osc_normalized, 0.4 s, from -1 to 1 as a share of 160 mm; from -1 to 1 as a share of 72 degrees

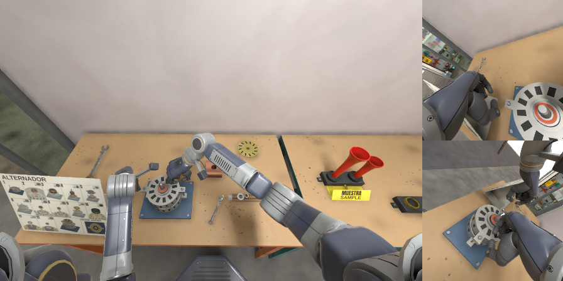R 433 133 152, 0 0 -100, -26 96 0, 5, tips 17 32 106, 18 61 107, 6 43 73, -10 40 65, -21 39 59. L 418 311 168, 3 2 -100, -78 -62 -4, 7, tips 17 -31 107, 18 -63 108, 6 -43 74, -10 -40 66, -22 -39 59. Base. Head 0 50. Camera 111 1 810, 64 0 -77, 0 -100 0

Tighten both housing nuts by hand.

[-0.002, -0.003, -0.046, 0.001, 0.006, 0.024, 0.85, 0.000, 0.000, 0.000, 0.000, 0.000, 0.000, 0.000, 0.000, 0.000, 0.000, 0.000, 0.000, 0.000, 0.000, 0.000, -0.041, -0.045, -0.137, -0.009, 0.023, 0.034, 0.85, 0.000, 0.000, 0.000, 0.000, 0.000, 0.000, 0.000, 0.000, 0.000, 0.000, 0.000, 0.000, 0.000, 0.000, 0.000, 0.000, 0.000, 0.000, 0.000, 0.000]
